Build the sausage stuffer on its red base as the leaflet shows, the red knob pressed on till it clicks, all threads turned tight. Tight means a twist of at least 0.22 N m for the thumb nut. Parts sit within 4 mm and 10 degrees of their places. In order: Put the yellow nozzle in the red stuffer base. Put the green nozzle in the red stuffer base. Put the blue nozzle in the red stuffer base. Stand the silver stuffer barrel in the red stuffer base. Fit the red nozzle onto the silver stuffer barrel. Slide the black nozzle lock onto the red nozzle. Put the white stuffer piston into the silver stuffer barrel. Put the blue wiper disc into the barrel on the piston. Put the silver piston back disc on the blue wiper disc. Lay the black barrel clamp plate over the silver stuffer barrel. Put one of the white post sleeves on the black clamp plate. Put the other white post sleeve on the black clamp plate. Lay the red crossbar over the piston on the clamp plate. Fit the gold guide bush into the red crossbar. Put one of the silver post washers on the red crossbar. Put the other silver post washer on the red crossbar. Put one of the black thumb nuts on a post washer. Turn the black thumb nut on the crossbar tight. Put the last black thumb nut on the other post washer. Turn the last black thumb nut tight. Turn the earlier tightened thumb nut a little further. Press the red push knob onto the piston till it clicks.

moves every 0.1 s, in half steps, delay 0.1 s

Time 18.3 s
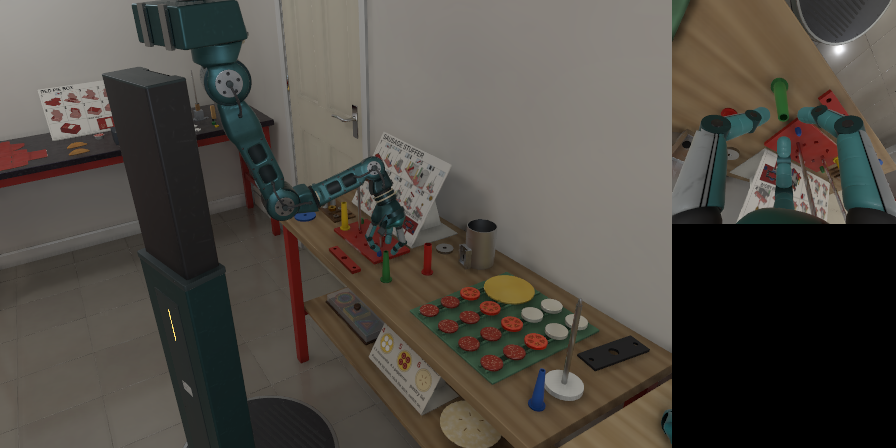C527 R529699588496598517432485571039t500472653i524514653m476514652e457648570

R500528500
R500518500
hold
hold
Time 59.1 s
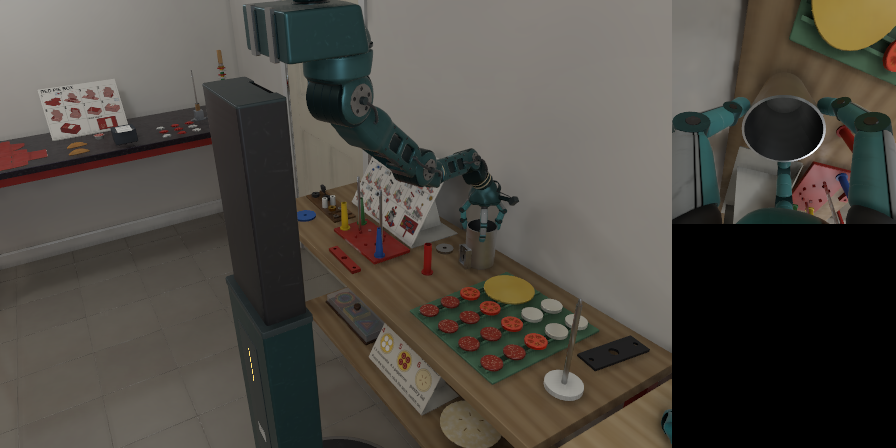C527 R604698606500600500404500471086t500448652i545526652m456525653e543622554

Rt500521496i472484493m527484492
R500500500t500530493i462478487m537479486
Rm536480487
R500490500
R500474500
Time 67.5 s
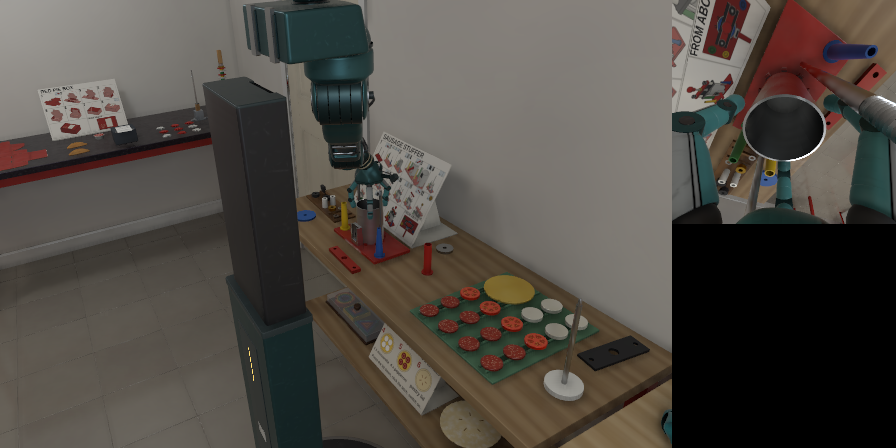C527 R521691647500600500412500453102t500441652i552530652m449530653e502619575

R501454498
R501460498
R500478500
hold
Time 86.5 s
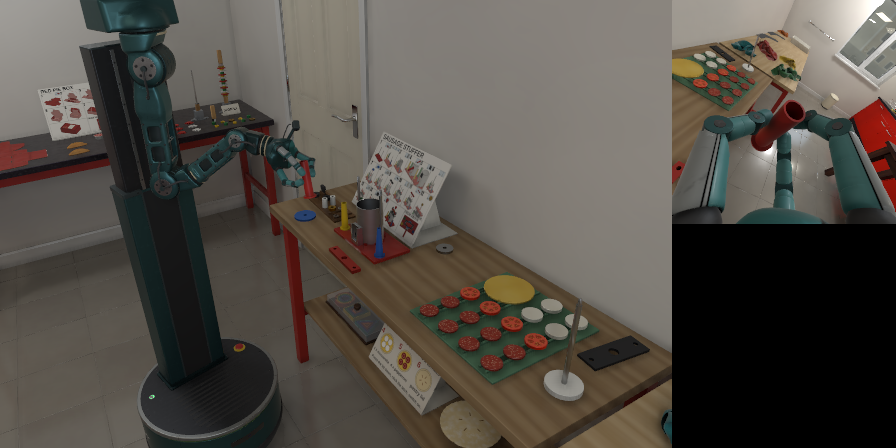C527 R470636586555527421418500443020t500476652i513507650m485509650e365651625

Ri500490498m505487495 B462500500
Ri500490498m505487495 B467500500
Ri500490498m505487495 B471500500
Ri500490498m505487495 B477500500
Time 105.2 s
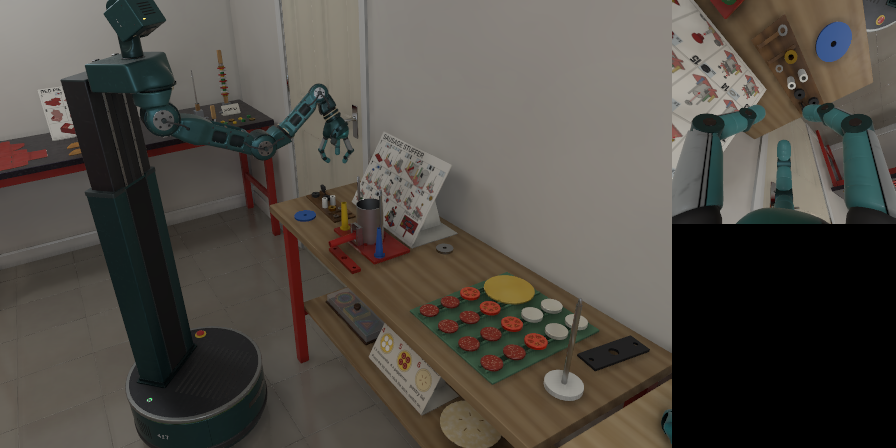C527 R496675711498597522419485557051t500466652i530517652m471517652e432650683

R499538498e502540499
R500540500e502540499
R500540500e500540500
R500538500e500538500
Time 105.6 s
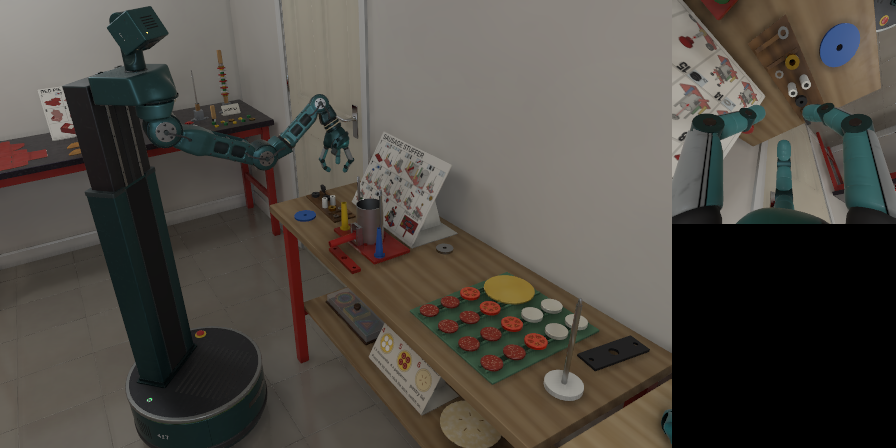C527 R496683711498597522419485557051t500466652i530517652m471517652e432658683

R500538500e500538500
R500538500e500538500
R498538501e500538500
R498536501e500538500
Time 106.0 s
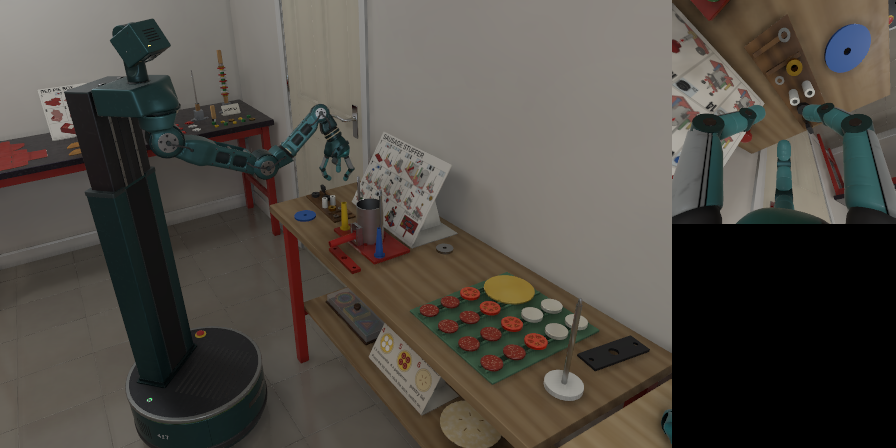C527 R496691711498597522419485557051t500466652i530517652m471517652e432667683

R500538500e502538499
R500538500e502538499
R500534500e502536499
R500524500e504530501
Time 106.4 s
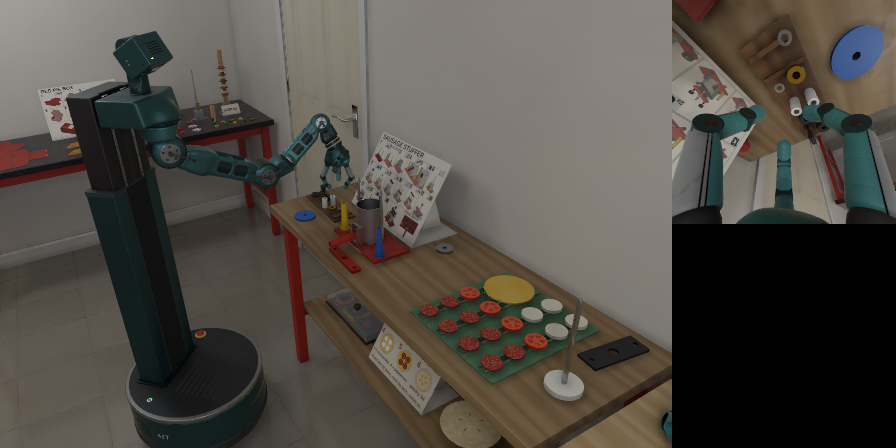C527 R496699711498597522419485557051t500466652i530517652m471517652e432675683

R500516500e504520499
R500508500
hold
hold
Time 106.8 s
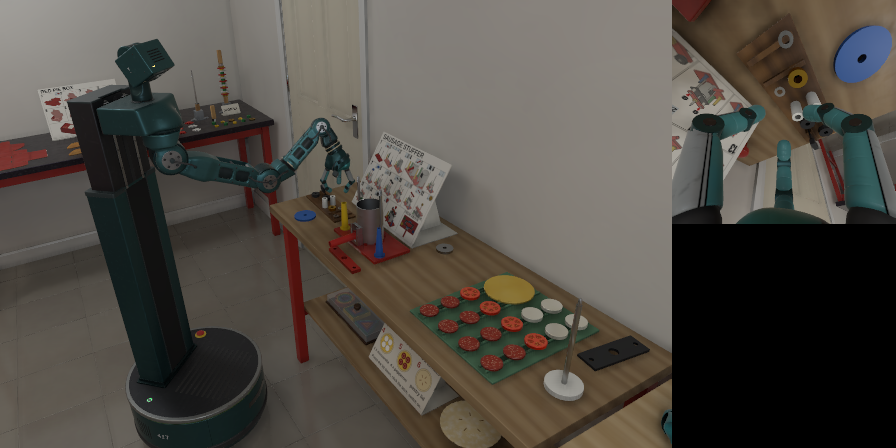C527 R496701711498597522419485557051t500466652i530517652m471517652e433678683

hold
R493502512
R484500530498498501500
R473496550494498500500
R466492564489500499500
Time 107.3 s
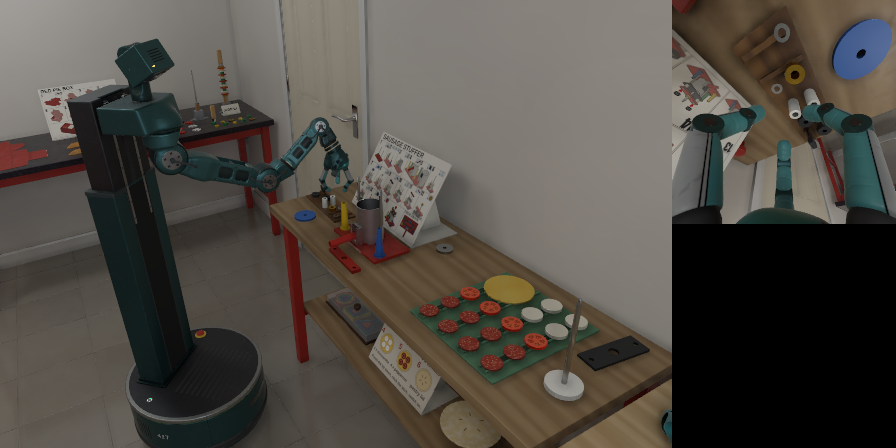C527 R494701715498598521419486557051t500466652i530517652m471517652e431677688

R460486576485500498500
R455484582483498499500
R456490584483498499500
R457500581483498499500
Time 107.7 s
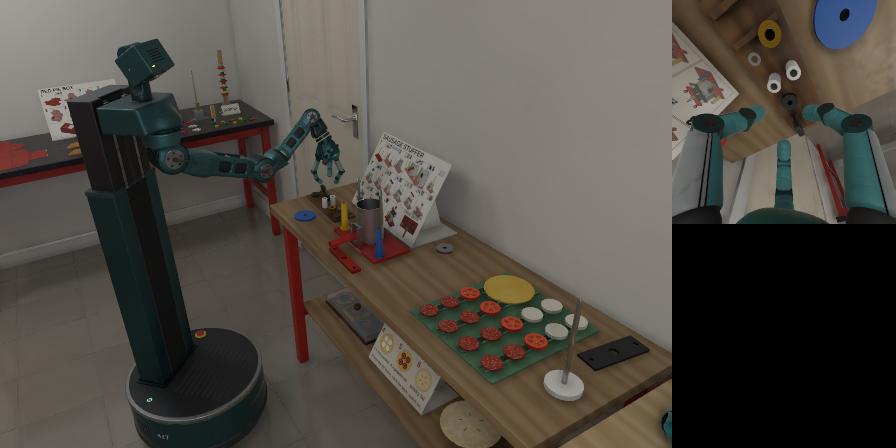C527 R485699732498600510418493557051t500466652i530517652m471517652e425670701

R465514566487498498500
R476526547493500498500
R486528525496500499500
R495522510
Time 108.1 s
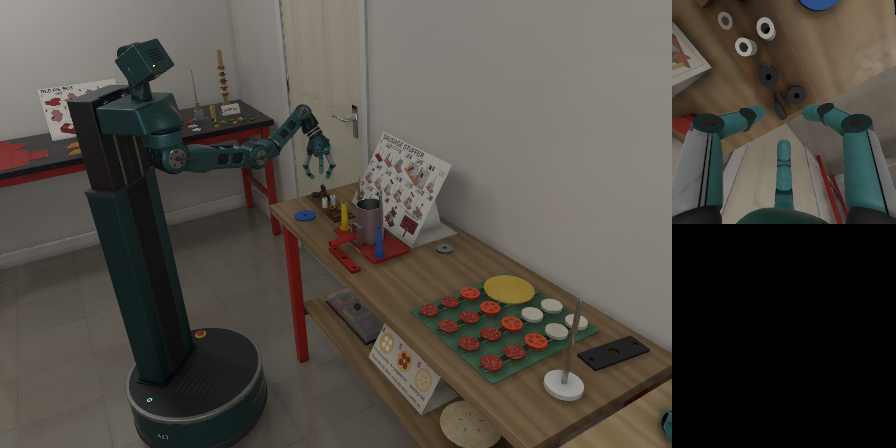C527 R478702745499600501418499557051t500466652i530517652m471517652e420665709

R499516502
R500512500
hold
hold
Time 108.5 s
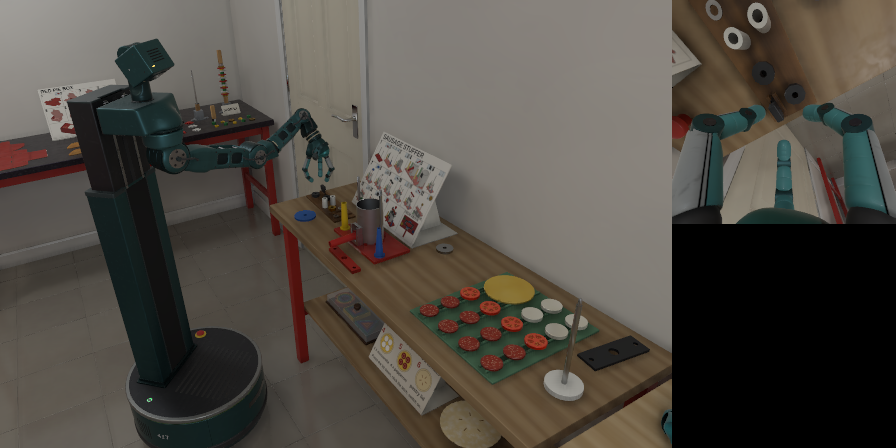C527 R478706745500600500418500557051t500466652i530517652m471517652e420666709

hold
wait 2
R501516498
R501532496500502500500
R501538496
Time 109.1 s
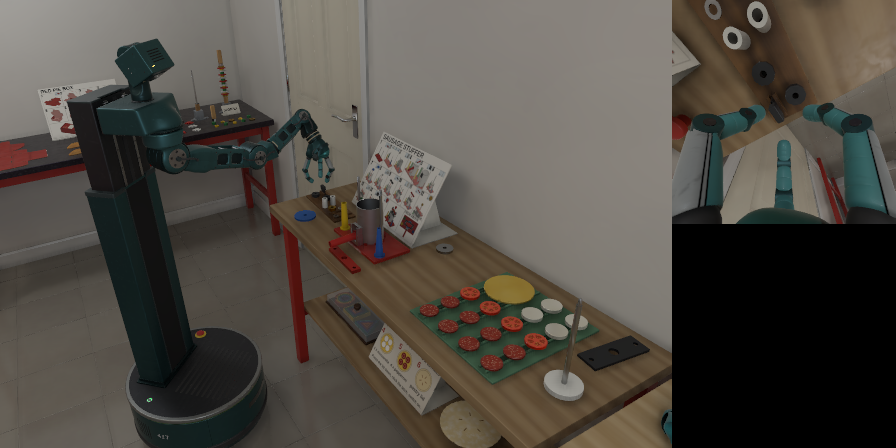C527 R478708745500600500418500557051t500466652i530517652m471517652e420667708

R502536499
R500528500
R498518501
R500508500
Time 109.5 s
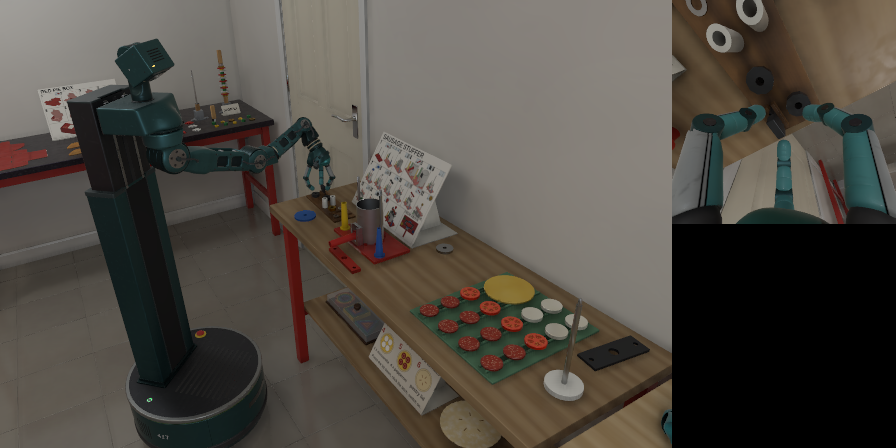C527 R478715745499600500418499558051t500466652i530517652m471517652e419670708

R500502500
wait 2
Rt500504502m503498501
Rt500505501
Rt500505501
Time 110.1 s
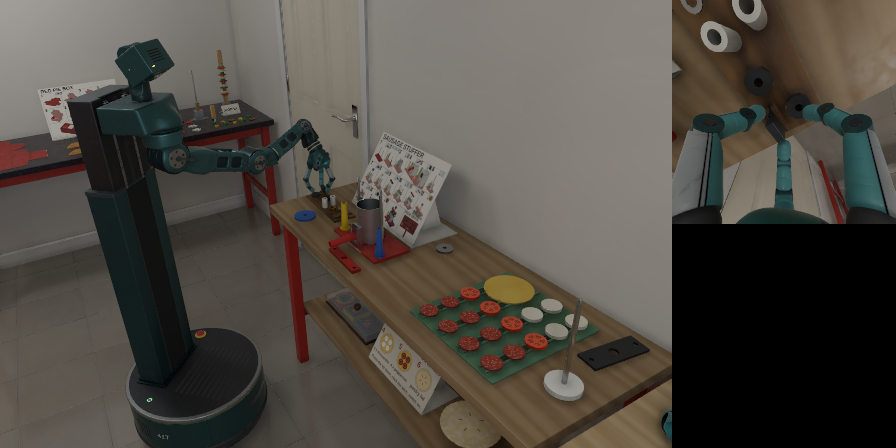C527 R478716745500600500418499558048t500469654i530517652m473516653e419670708

Rt500505500m504498500
Rt500505501m504497500
Rt500505501m504497500
Rt500506500m505497499
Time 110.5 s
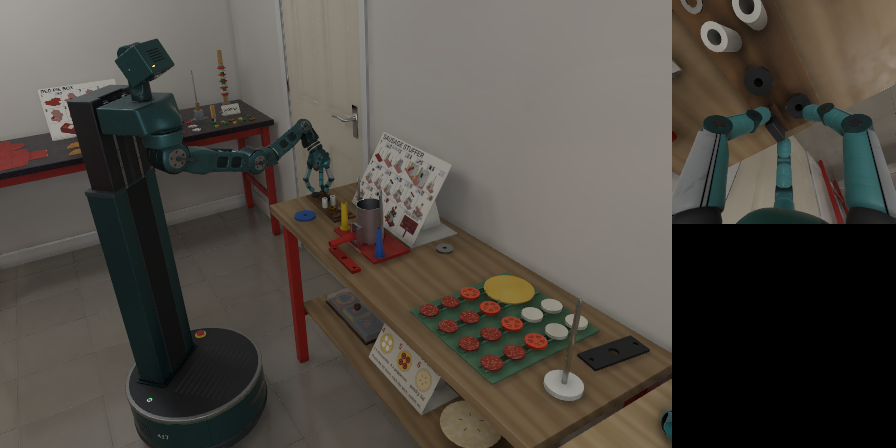C527 R478716745500600500418499558041t500475654i530517652m477513653e419670708

Rt500507499m505497499
Rt500507499
Rm505497499
Rt500507499
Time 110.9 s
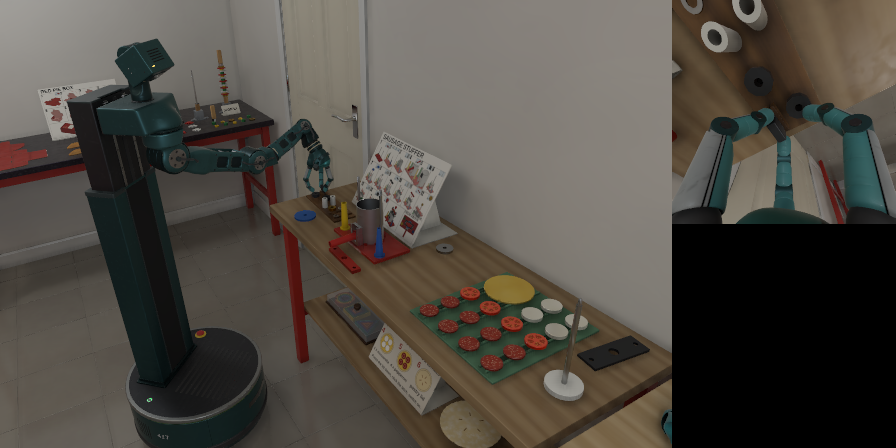C527 R478715745500600500418500558039t500477655i530517652m477513654e419670708

Rt500508498
R500498500
R500484500t500507498m506496498
R499466498
R501448489
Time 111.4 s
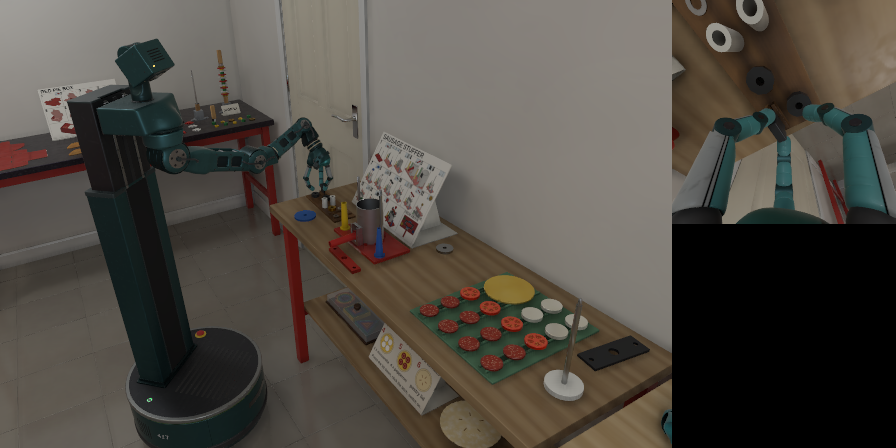C527 R478710744500600500418499558038t500479655i530517652m476514654e419669708

R505436476
R511436451
R515442429500498500500
R519446413499498498500
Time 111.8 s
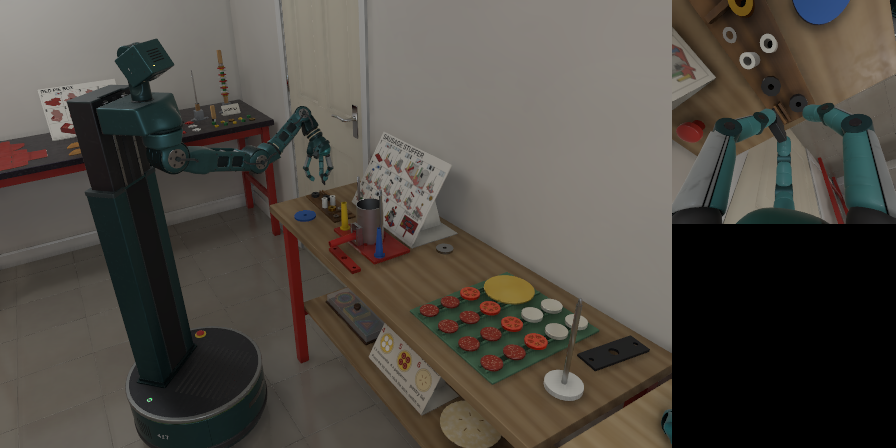C527 R480698735500600501418500557038t500479655i530517652m476514654e422670704

R520448411499496496500
R525450414498494494500
R530450416499492490500
R529450414499494488500
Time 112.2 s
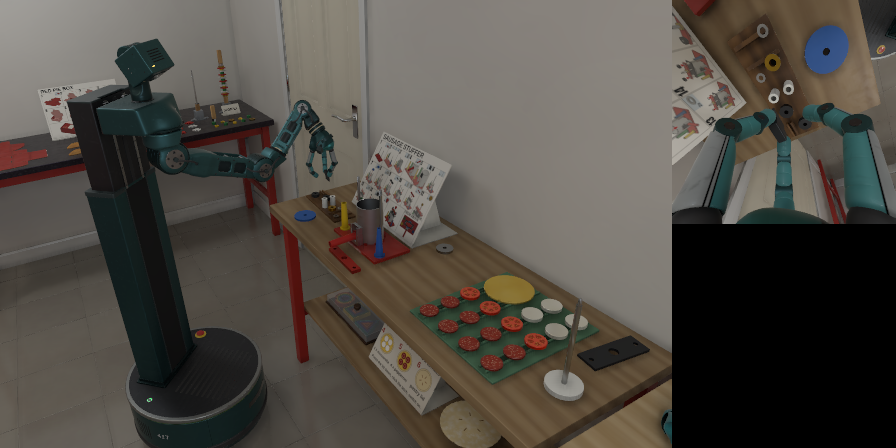C527 R486685713507600501415505553038t500479655i530517652m476514654e428674696

R527452413497494488500
R525450414495496489500
R522450412495496489500
R520452411495498489500
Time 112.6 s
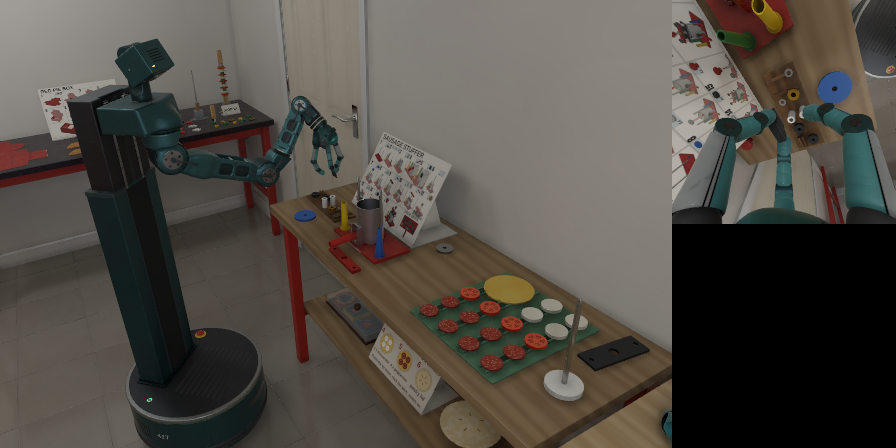C527 R492674693516599498415514550038t500479655i530517652m476514654e433674687

R520454411495498489500
R519456409493498492500
R516460406494500493500
R516468404494500495500
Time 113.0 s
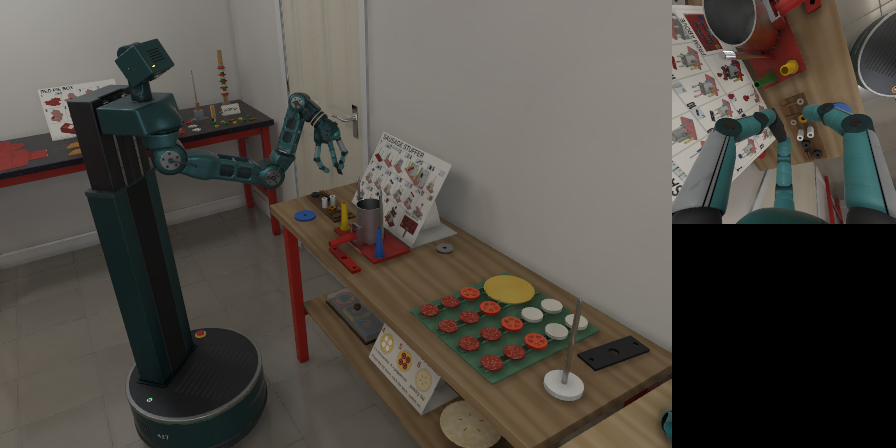C527 R495666675521598495415521549038t500479655i530517652m476514654e439672676

R517478401
R517498401499502504500
R516522406503504510500
R513550417506504519500
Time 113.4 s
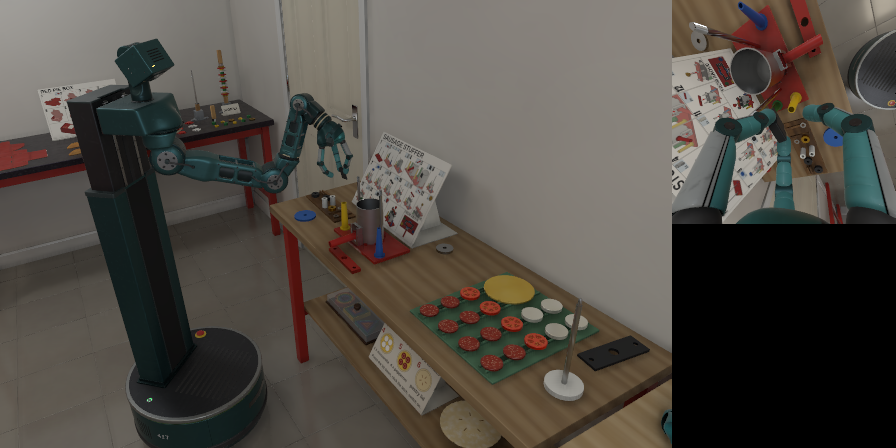C527 R499666654518598494415519550038t500479655i530517652m476514654e443671661

R512572432509504524500
R514584448509504524500
R522584460506504519500
R529576471503502510500
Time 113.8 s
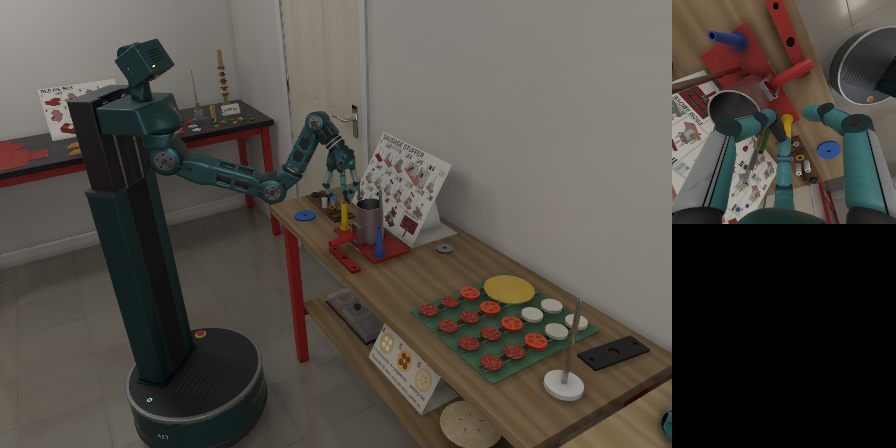C527 R502683641500600500415500553038t500479655i530517652m476514654e442674650

R529564479
R519548488
R509534495
R504520499
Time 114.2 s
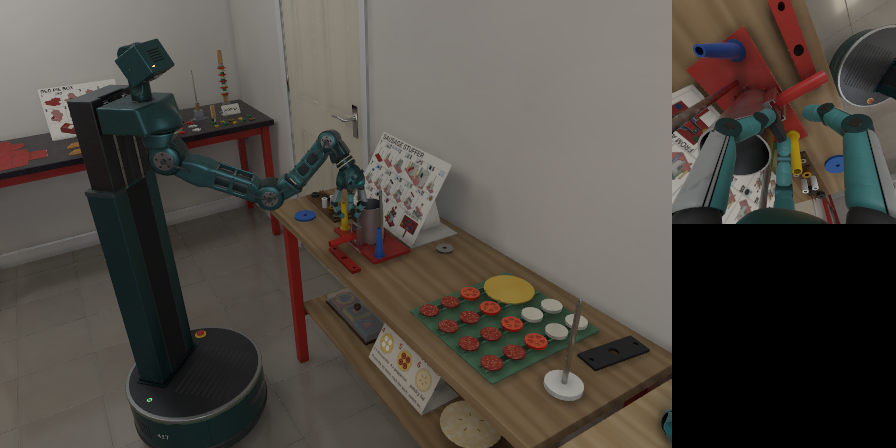C527 R506694638499600500415499553038t500479655i530517652m476514654e440678648

R500512500
hold
hold
hold
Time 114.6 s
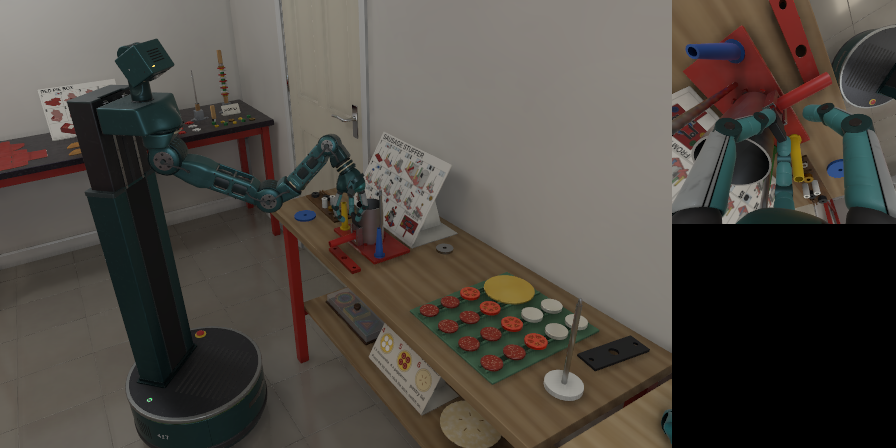C527 R506696638500600500415500553038t500479655i530517652m476514654e440680648

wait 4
R502500499
R502502499501496502500
R502504499501492504500
R502504499499492502500
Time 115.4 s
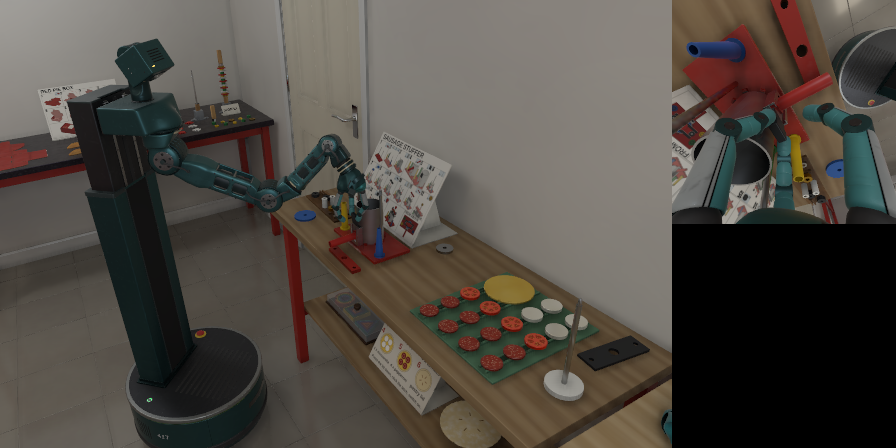C527 R506696638498600500414498550038t500479655i530517652m476514654e440679648

R504504499499492502500
R502506499499492502500
R501506498
R501508498501498502500
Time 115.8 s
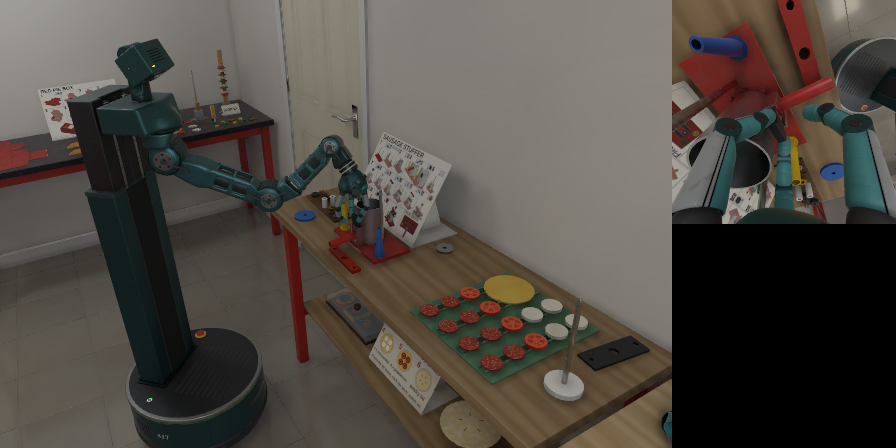C527 R507697638497600499411498546038t500479655i530517652m476514654e440679648

R500510500
R500510500
R500510500
R500508500
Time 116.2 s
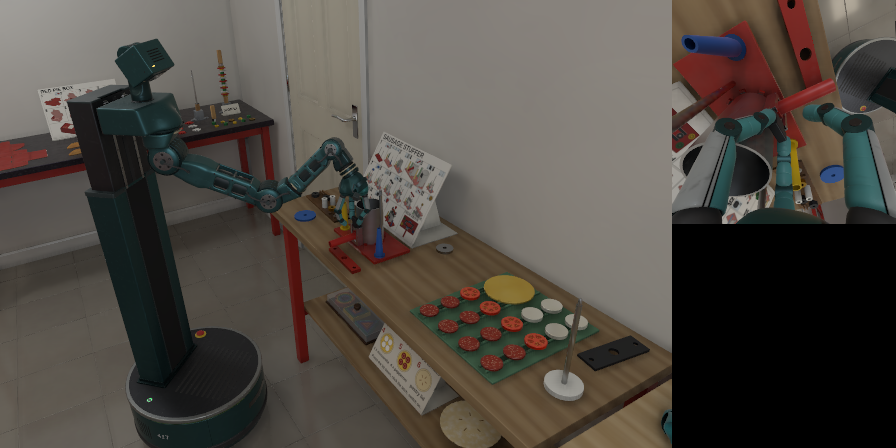C527 R507700638496600500411497545038t500479655i530517652m476514654e440680647

R500510500
R500510500
R500508500
hold
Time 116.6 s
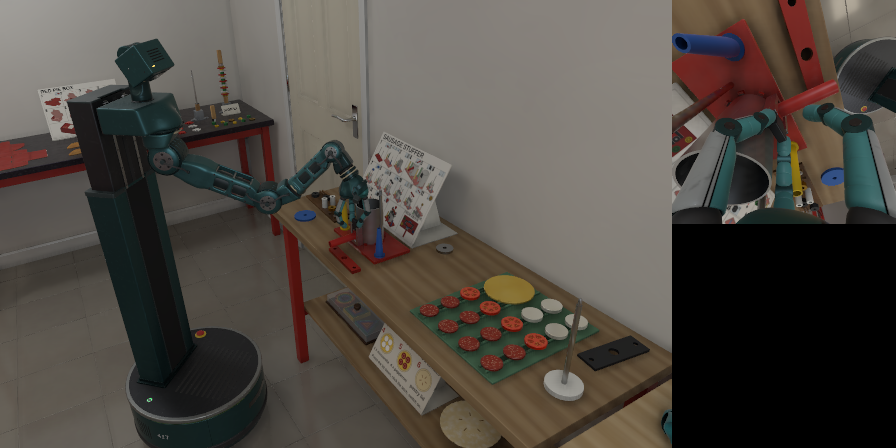C527 R507702638496600500411497545038t500479655i530517652m476514654e439681647

hold
Rt500504498m505497498
Rt500501500m502499500
Rt500499500m499500500
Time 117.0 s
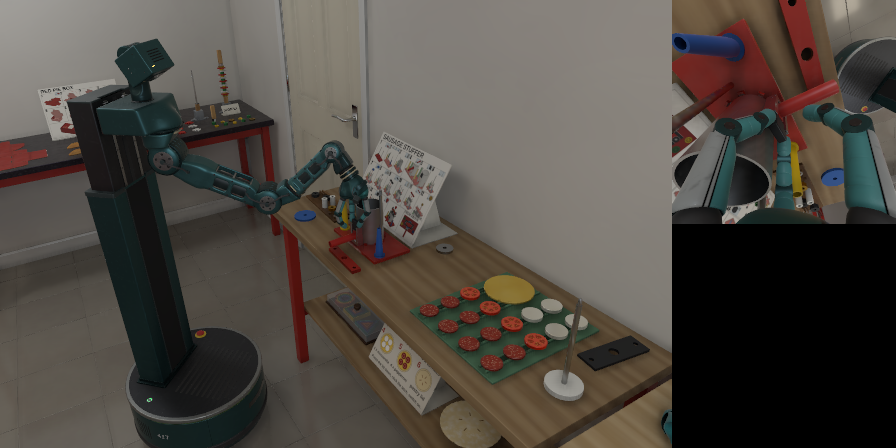C527 R507702638496600500411497545039t500479655i530517652m476514654e439681647

Rt500499500i501501500
Rt500498500i502501500m498501500
Rt500497500i503502500
Rt500493499i506503500m496502499
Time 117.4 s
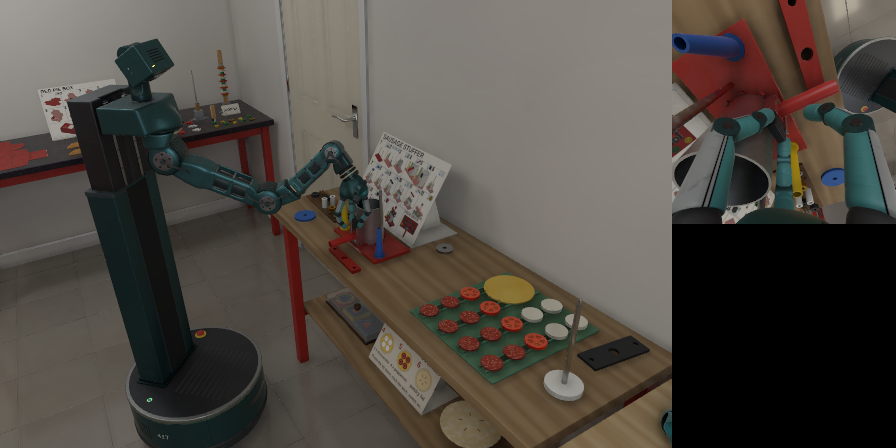C527 R507702638496600500411497545044t500476655i532518652m474515655e439681647

Rt500489497m498501498
Rt500493497i502501500m500500498
Rt500498498i499499500m502499499
Rt500502500i497498501
